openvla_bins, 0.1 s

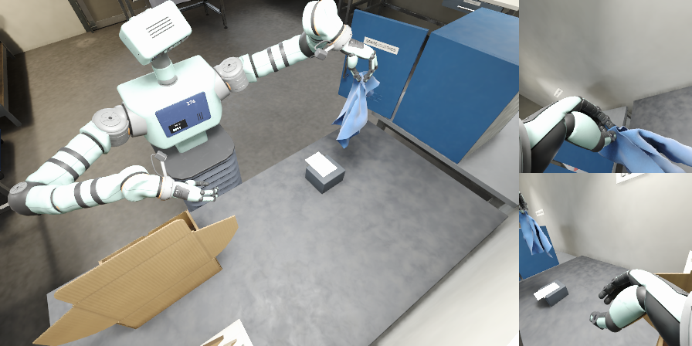R -146 43 766, 49 -11 86, 79 48 -39, 23, tips 13 21 104, 18 57 105, 3 57 105. L 290 -269 732, 29 61 74, -93 2 35, 1, tips 13 -34 103, 18 -48 104, 3 -48 104. Base. Camera 925, -7 -60 -79

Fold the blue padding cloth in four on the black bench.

135 125 130 133 133 125 62 128 130 128 128 126 128 128 128 128 116 135 122 128 131 129 0 128 128 128 128 128 128 128 128 128 128 128 128
